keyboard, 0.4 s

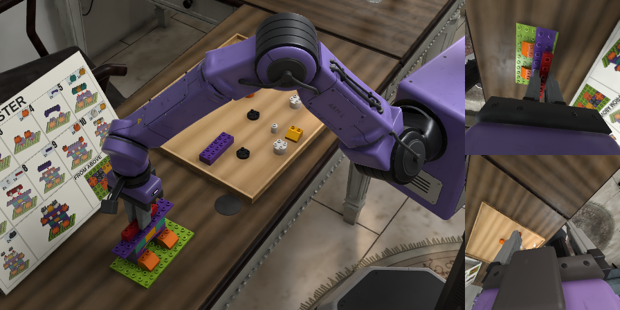R 309 768 1538, 0 100 0, 98 0 21, 94. L -181 979 798, -1 100 1, -85 -1 53, 14. Camera 1069, 0 71 70, 100 0 0

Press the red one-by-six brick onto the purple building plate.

L> r12 z11
